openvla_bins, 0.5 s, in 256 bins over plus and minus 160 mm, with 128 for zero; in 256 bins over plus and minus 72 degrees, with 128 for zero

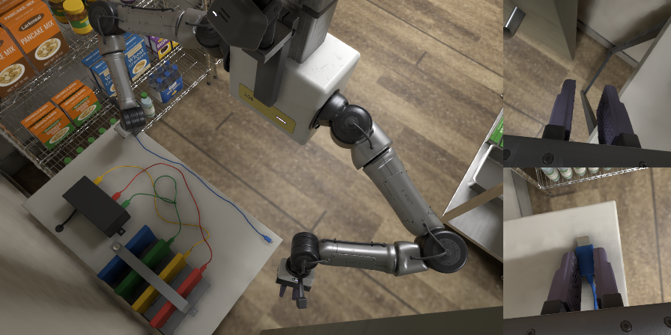R -488 -152 1410, -43 10 90, 61 -70 37, 17. L 106 354 1036, -18 80 58, -97 -25 3, 26. Base. Camera 1267, 7 -42 -91

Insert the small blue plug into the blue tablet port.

136 124 97 129 123 116 0 117 105 163 127 117 105 70 128 128 128
